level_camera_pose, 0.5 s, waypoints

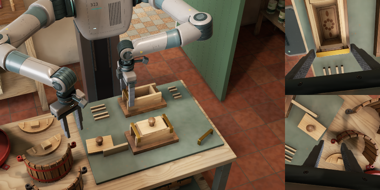R -270 1067 961, 1 100 0, -72 0 -70, 50. L -71 1154 1255, -1 100 -1, 35 0 -94, 105. Base. Camera 1247, 0 68 74, 100 0 0
R432767490501600500428500430050 L482789564499600499535500406105 B500500500

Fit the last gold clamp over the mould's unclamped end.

L482784564
